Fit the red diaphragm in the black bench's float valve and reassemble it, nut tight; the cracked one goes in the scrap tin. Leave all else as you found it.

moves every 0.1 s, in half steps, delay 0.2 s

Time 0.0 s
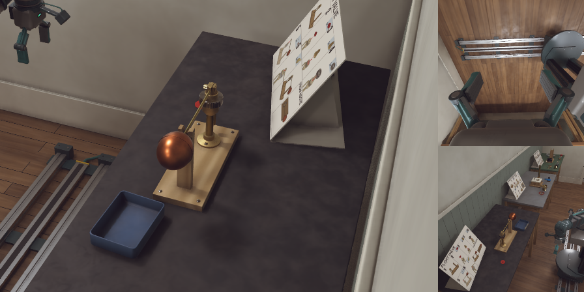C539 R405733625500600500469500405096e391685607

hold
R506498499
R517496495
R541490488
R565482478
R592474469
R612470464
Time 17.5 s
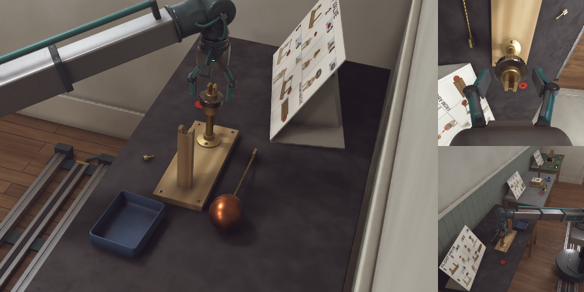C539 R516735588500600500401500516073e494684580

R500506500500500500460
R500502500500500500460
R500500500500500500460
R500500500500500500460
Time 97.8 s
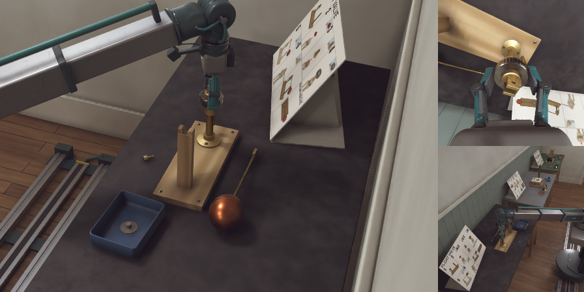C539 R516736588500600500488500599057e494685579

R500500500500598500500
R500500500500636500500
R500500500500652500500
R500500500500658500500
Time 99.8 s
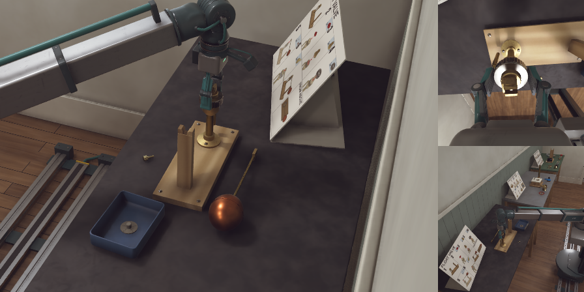C539 R516736588500600500446500416057e494685580

R500500500500654500500
R500500500500624500500
R500500500500586500512
R500500500500546500500
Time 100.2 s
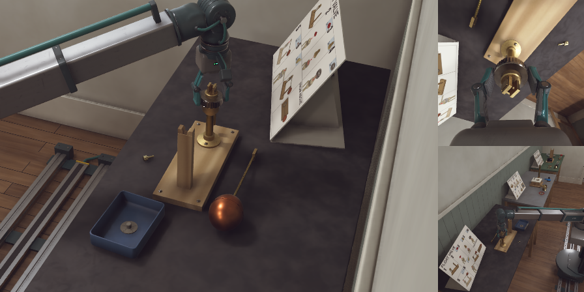C539 R516736588500600500401500487057e494685580

hold
hold
R500500500500502500500
hold
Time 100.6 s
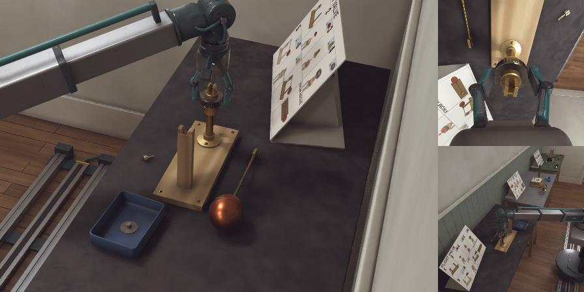C539 R516736588500600500401500515069e494685580

R500500500500492500500
R500500500500450500500
R500500500500402500500
R500500500500366500500
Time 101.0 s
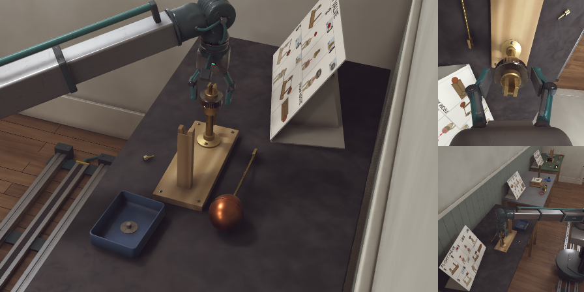C539 R516736588500600500400500510069e494685580

R500500500500348500500
R500500500500342500500
R500500500500340500500
R500500500500340500500
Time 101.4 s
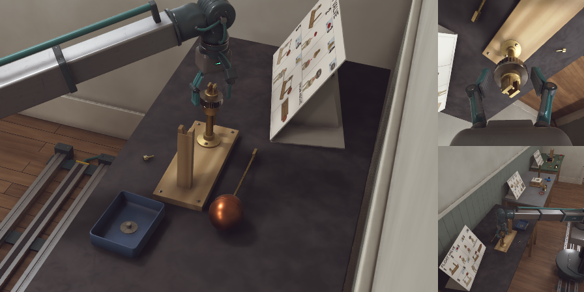C539 R516736588500600500422500437069e494685580

R500500500500340500500
R500500500500338500500
R500500500500338500500
R500500500500338500500
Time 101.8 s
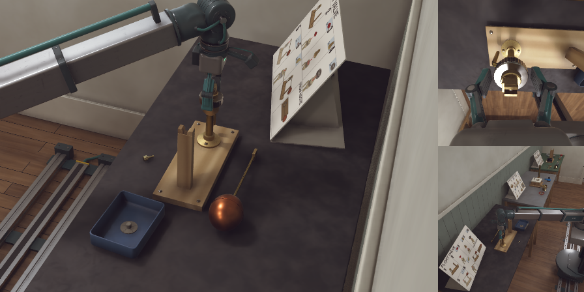C539 R516736588500600500499500400069e494685579

R500500500500340500500
R500500500500340500500
R500500500500340500500
R500500500500338500500
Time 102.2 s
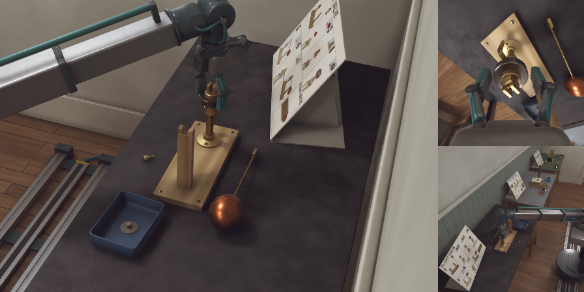C539 R516736588500600500577500436069e494685579

R500500500500338500500
R500500500500338500500
R500500500500340498500
R500500500500340498500
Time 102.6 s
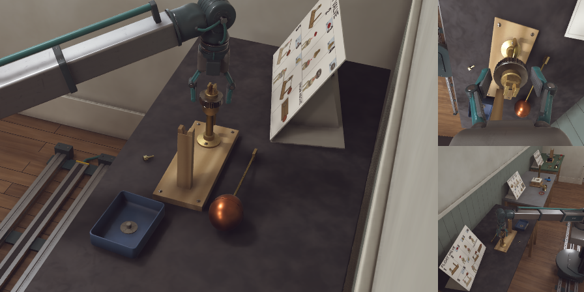C539 R516736588500600500598500520069e494685579

R500500500500340498500
R500500500500340500500
R500500500500346500500
R500500500500376500500
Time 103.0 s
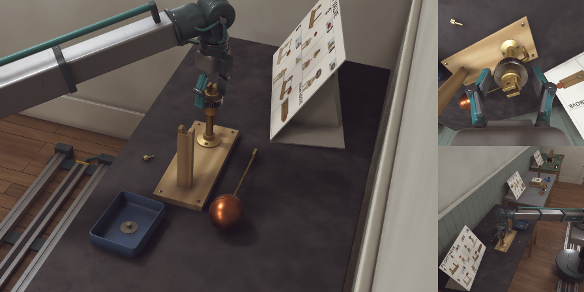C539 R516736588500600500536500593069e494685579

R500500500500414500500
R500500500500454500500
hold
hold
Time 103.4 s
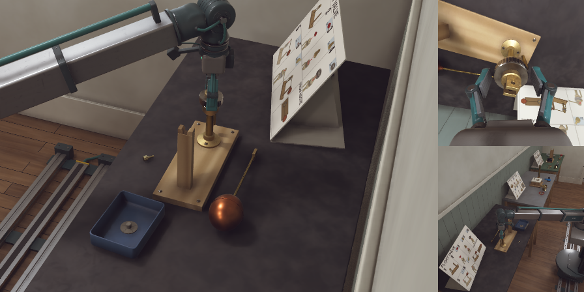C539 R516736588500600500491500600069e494685579

R500500500500498500500
hold
hold
R500500500500500500460
R500500500500500500460
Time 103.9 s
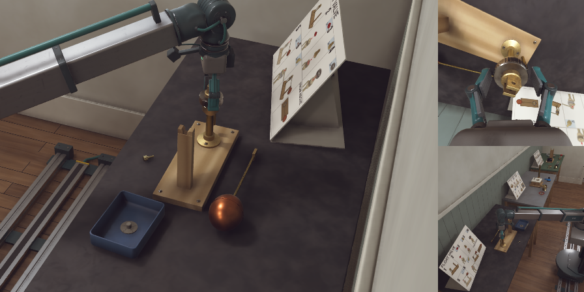C539 R516736588500600500488500599069e494685579

R500500500500500500460
hold
R500500500500500500460
R500500500500500500490
R500500500500500500490
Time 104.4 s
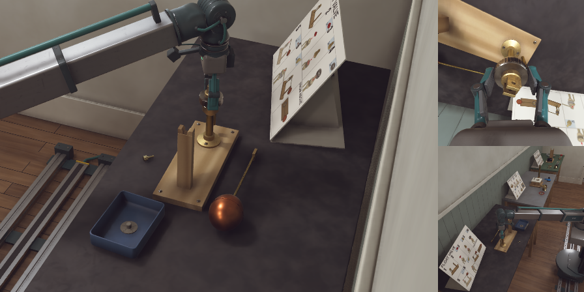C539 R516736588500600500488500599057e494685579

R500500500500500500490
R500500500500526500500
R500500500500572500500
R500500500500616500500
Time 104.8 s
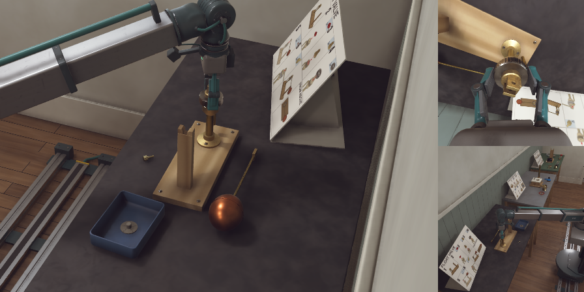C539 R516736588500600500490500600056e494685579

R500500500500644500500
R500500500500654500500
R500500500500656500500
R500500500500656500500
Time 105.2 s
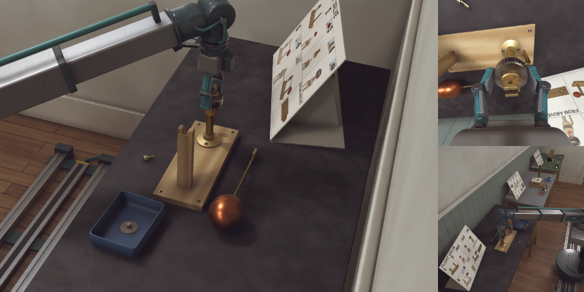C539 R516736588500600500556500583056e494685579

R500500500500658500500
R500502500500658500500
R500500500500658500500
R500500500500658500500
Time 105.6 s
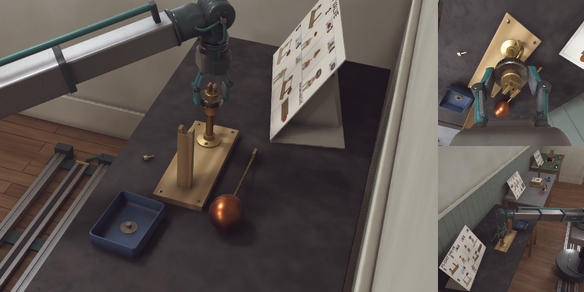C539 R516736588500600500599500511056e494686579

R500500500500658500500
R500500500500658500500
R500500500500658500500
R500500500500658500500
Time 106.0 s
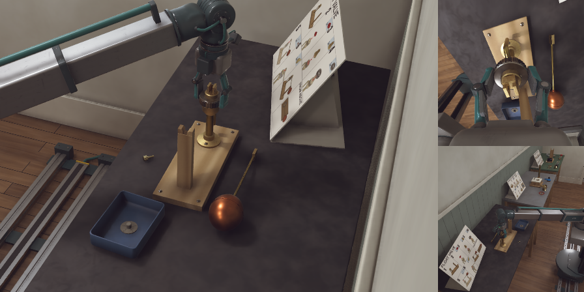C539 R516736588500600500572500431056e494686580

R500500500500658500500
R500500500500648500500
R500500500500632500500
R500500500500612500500
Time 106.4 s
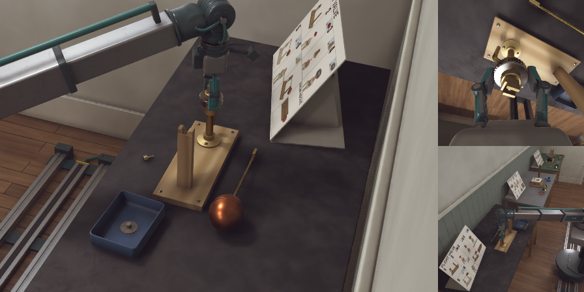C539 R516736588500600500495500400056e494686580

R500500500500594500500
R500500500500580500500
R500500500500568500500
R500500500500556500500
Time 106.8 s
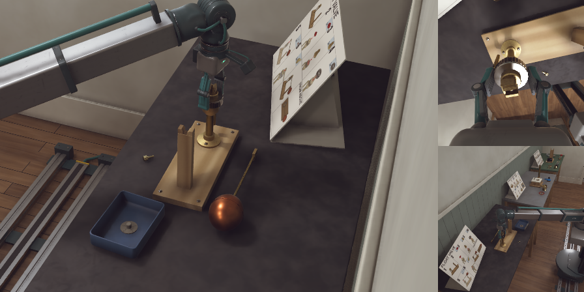C539 R516737588500600500441500419056e494686580

R500500500500544500500
R500500500500534500500
R500500500500526500500
R500500500500520500500
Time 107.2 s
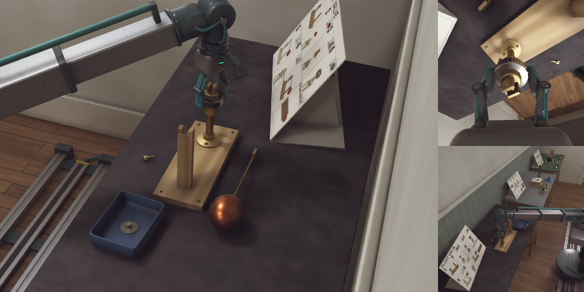C539 R516737588500600500422500438056e494686580

hold
hold
R500500500500506500500
hold
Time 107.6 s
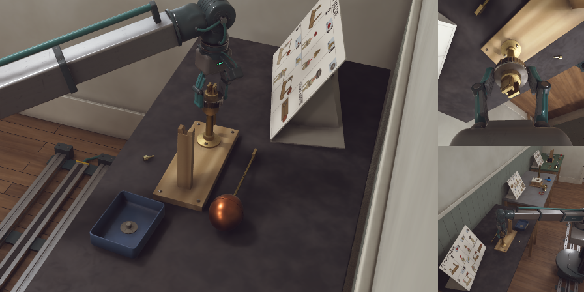C539 R516737588500600500418500443056e494686580

hold
R500500500500504500516
hold
hold
hold
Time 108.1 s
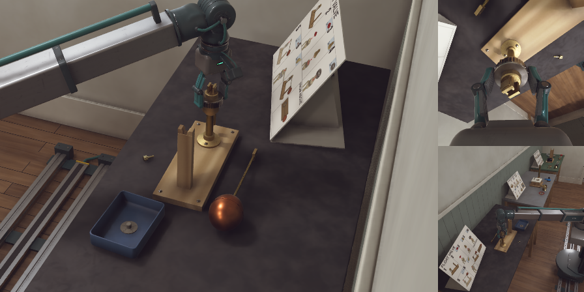C539 R516737588500600500417500444065e494686580

hold
R500490500
R500476500500498500460
R501456496500484500460
R506442487502468500460
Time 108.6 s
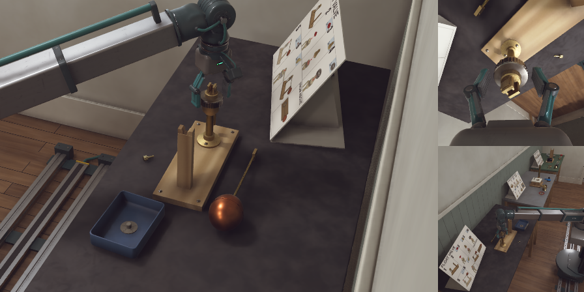C539 R516735588500600500417500445072e494685580

R517434469502442502464
R526436447503420504500
R537456427503402504500
R540472405499396504500
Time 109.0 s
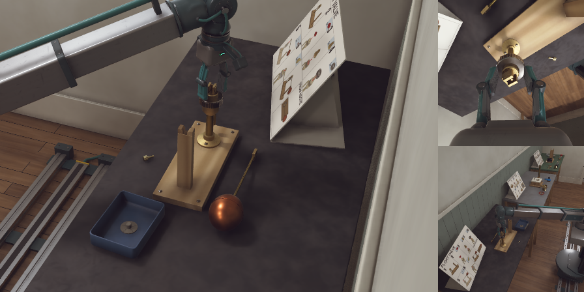C539 R518727586500600501429501429033e496677576

R543498398501390504500
R549536411501388506500
R544560418499386506500
R538572421499386506500
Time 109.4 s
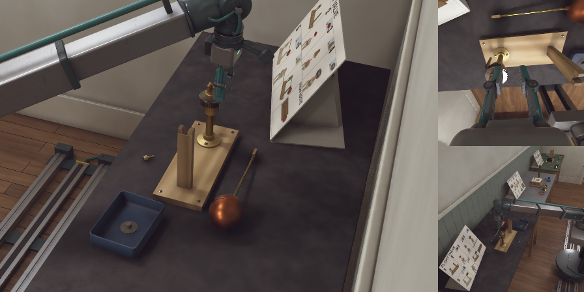C539 R524724572497600501479500402029e504675564

R536586432497386505500
R533592438497386505500
R530596443497386505500
R525598450496388503500
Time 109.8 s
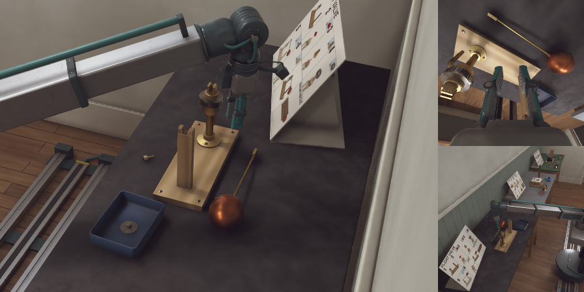C539 R531736560494600497541500409029e511686555

R520592460496400503500
R514578472496416503500
R509558482498438500500
R504538489498458500500
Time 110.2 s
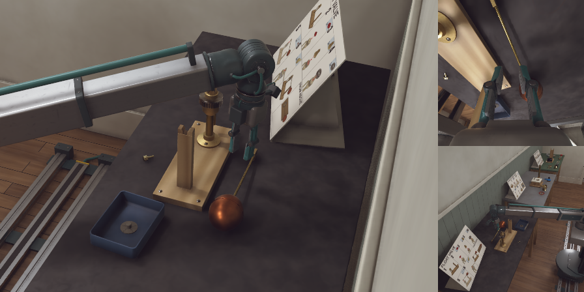C539 R535752552495600492588500452029e514700552

hold
R500510498
hold
R500500502500498500500
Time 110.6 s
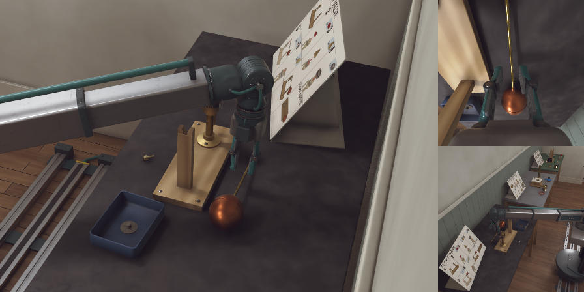C539 R536757550497599490595500468029e513704551

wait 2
R500500500
R500506500
R502518500
R502532500
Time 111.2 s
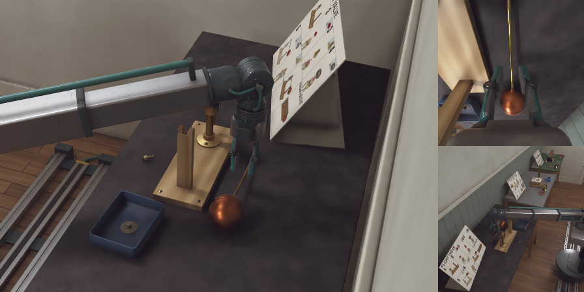C539 R536757551497599490595500469029e513704551

R502546500
R500548500
R500540498
R500528500
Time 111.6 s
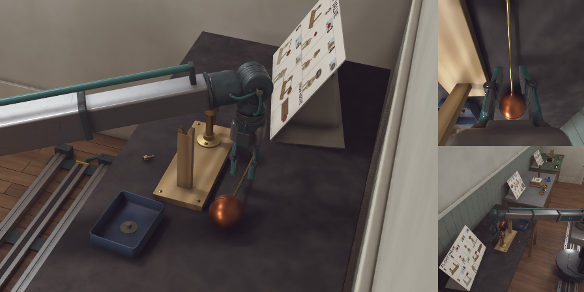C539 R536762551497599490595500469029e513710551

R500516500
hold
R500504500
R500502500500500500471
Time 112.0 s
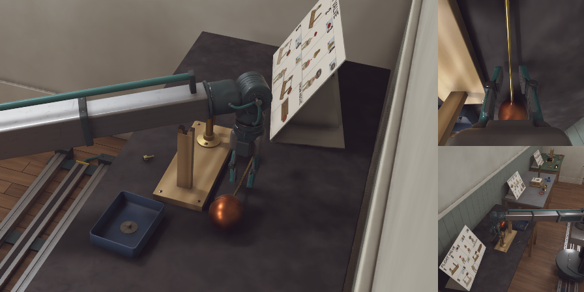C539 R536767551497599490595500469029e513713551

hold
hold
hold
hold
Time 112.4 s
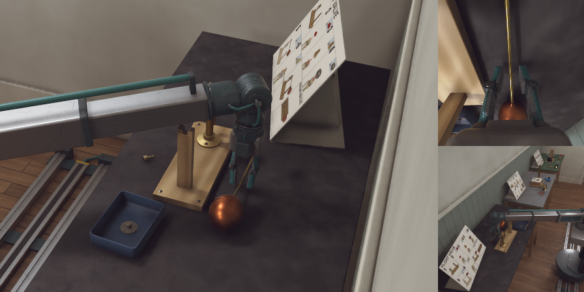C539 R536767551497599490595500469021e513713551

hold
hold
hold
hold
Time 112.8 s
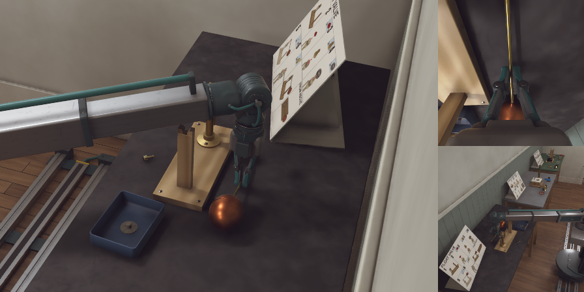C539 R536767551497599490595500469004e513713551

hold
R500488500
R500472500
R496442501502500500500
R492414501
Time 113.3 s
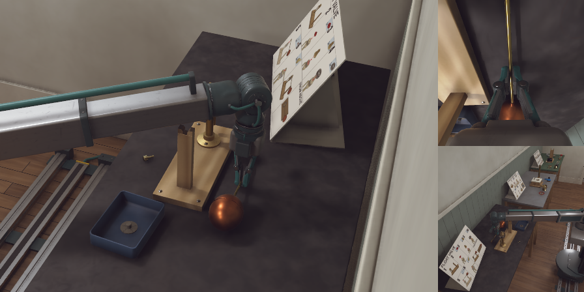C539 R536766551497599490595500469004e513712551

R480388501504500497500
R466374503504500497500
R448368506506500497500
R432370508506500499500
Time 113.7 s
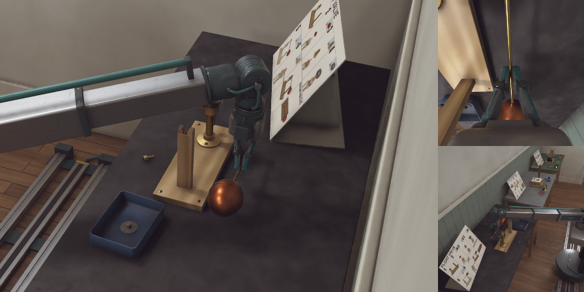C539 R534751551498600492595500469004e510698550

R419378511506500499500
R406388510506500499500
R401406511506500499500
R401424511506500499500
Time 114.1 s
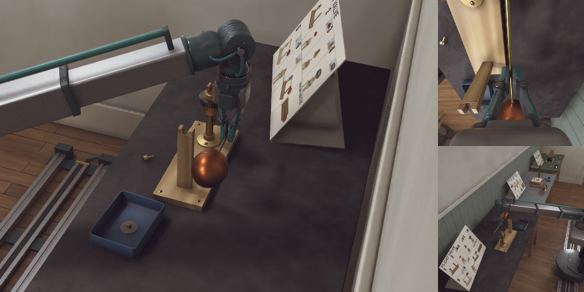C539 R522731552499600496595500469004e499681550

R417454511
R436484508502500500500
R462514504
R482536503
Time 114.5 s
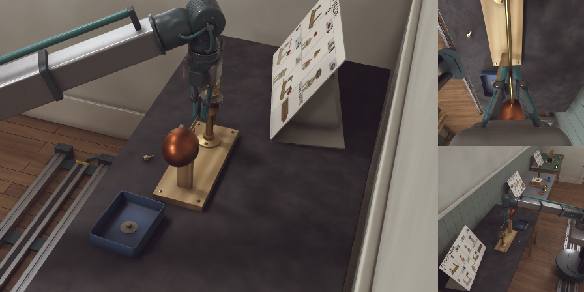C539 R508721554500600499595500469004e485673549

R494540501
R498532500
R500518500500500500500
hold
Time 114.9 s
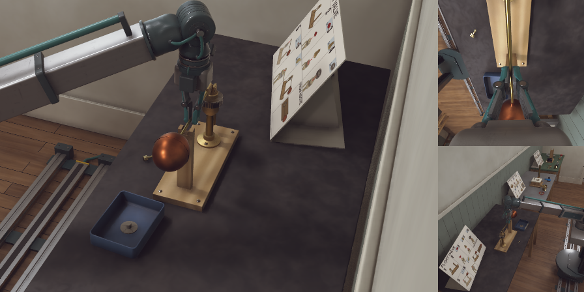C539 R505727554500600499595500469004e482678550

R500504500
hold
hold
hold
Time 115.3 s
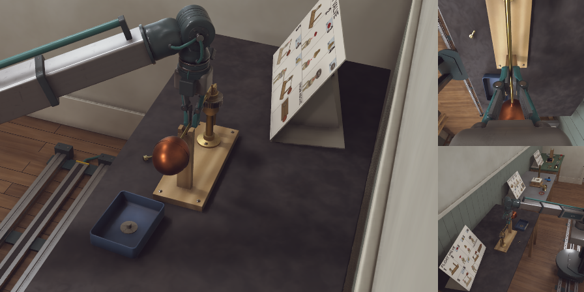C539 R505728554500600499595500469004e482679549

hold
R503498504
hold
R503498506
hold
R501498504
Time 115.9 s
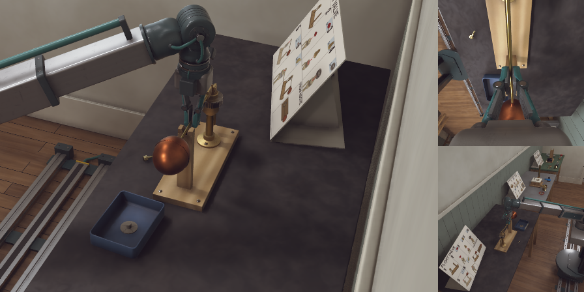C539 R506728555500600499595500469004e482679550

R501500506
R501500506
R503500508
R503500508
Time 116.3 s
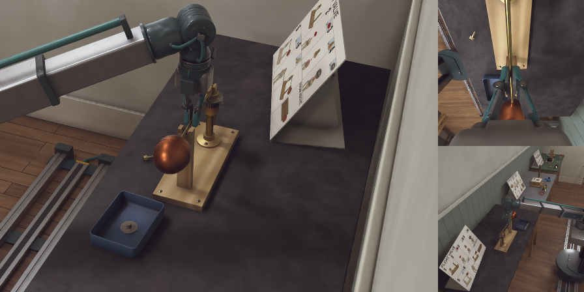C539 R506728556500600499595500469004e483679551

R504500510
R504502512
R504502512
R504502514
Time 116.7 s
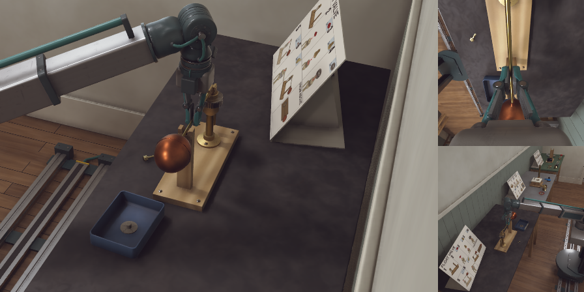C539 R506728557500600499595500469004e483679552

R504500514
R504500514
R504500512
hold
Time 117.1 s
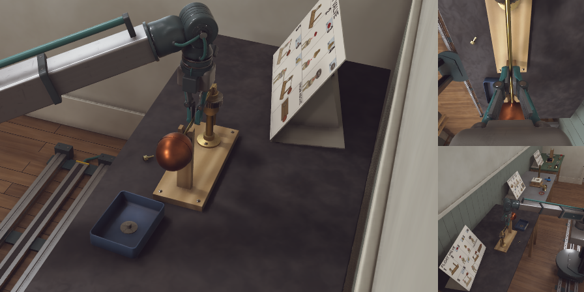C539 R507729559500600500595500469004e484679554

R501498504
hold
hold
R500500502500500500523
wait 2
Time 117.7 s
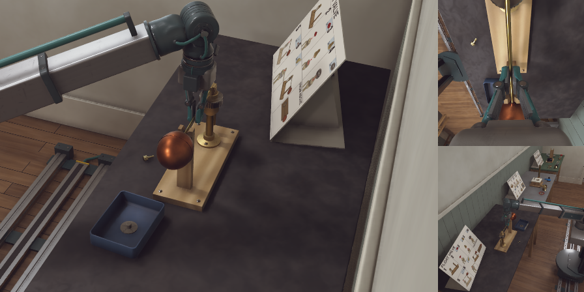C539 R507729560500600499595500469004e484679554

R500500502
hold
hold
R500494500
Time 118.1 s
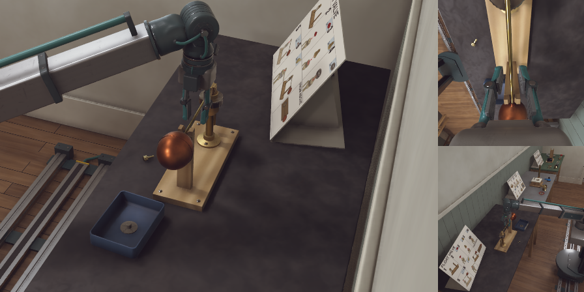C539 R507729560500600499595500469029e484679555

R500482500
R498470500500502500500
R494462501500504500500
R479466505500512500500
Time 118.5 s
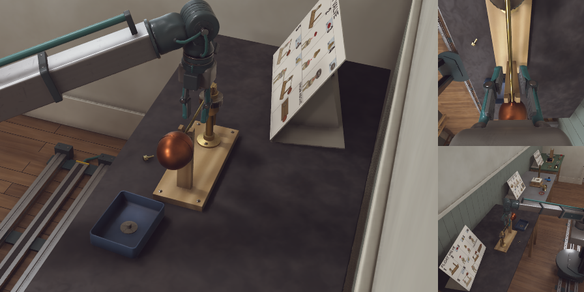C539 R507727560500600499595500469029e484677555

R453478511500520500500
R426498518500530500500
R404522523500540500500
R396546524500546500500
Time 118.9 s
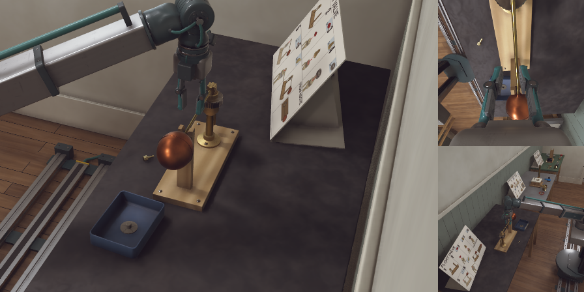C539 R499723562500600499591500458029e479674556

R397566528500550500500
R407582529502550500500
R419594527502550500500
R435606526502550500500
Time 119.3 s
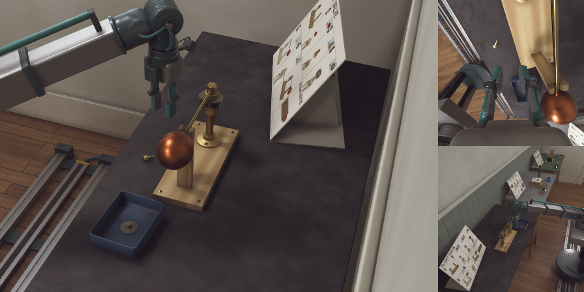C539 R485731566500600499578499438029e463682559

R453616523500550502500
R473612518500546500500
R486600514500540500500
R495576509500530500500
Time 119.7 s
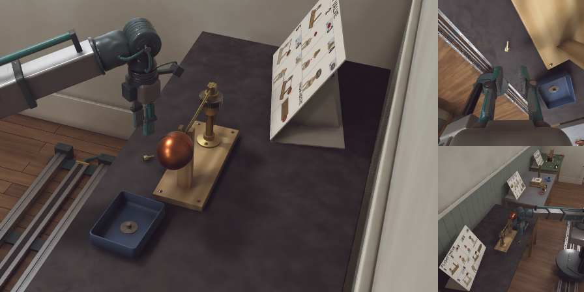C539 R477749570500600500558500419029e454698562

R499552504500520500500
R502530502502512500500
hold
R500506500
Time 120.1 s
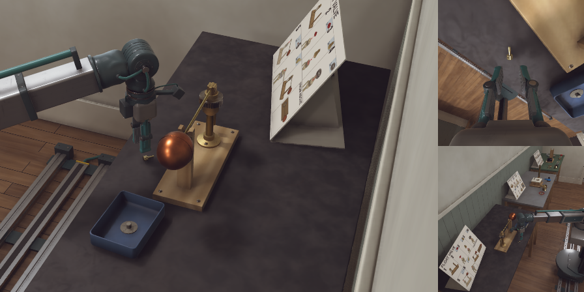C539 R476759571500600500546500411029e453707562

R500502500500500500500
hold
hold
R498512502
R498524502
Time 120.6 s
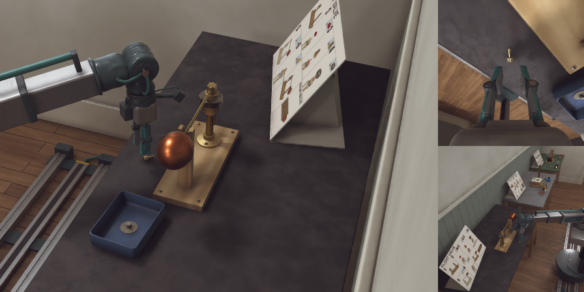C539 R476760571500600500545500411029e453708562

R499540504500502500500
R500548502
R500544502
R500534500
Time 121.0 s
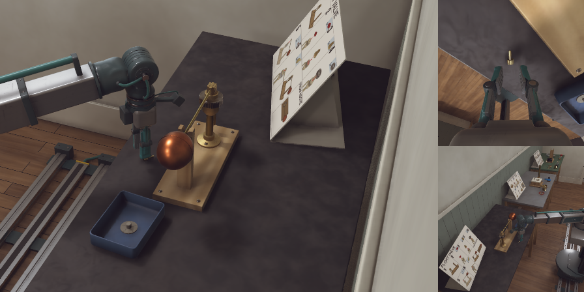C539 R476766571500600500545500411029e453712563

R500520500
R500512500
hold
hold
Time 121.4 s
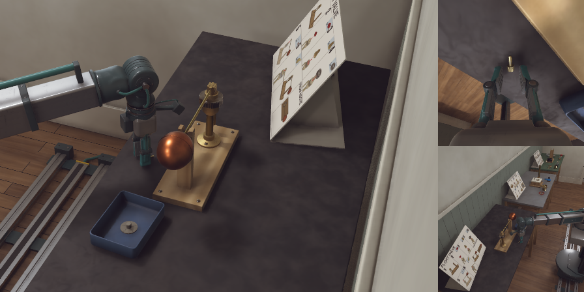C539 R476770571500600500545500411029e453716563

R498502500500500500471
hold
hold
R500500500
